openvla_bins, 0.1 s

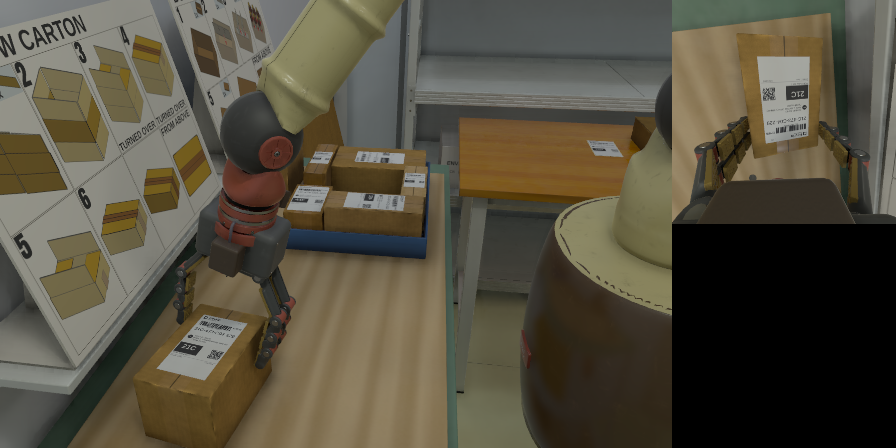R -138 135 725, -23 81 53, -92 -37 16, 103. Camera 542, -1 -88 -47

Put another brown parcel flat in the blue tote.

136 116 137 129 139 130 166
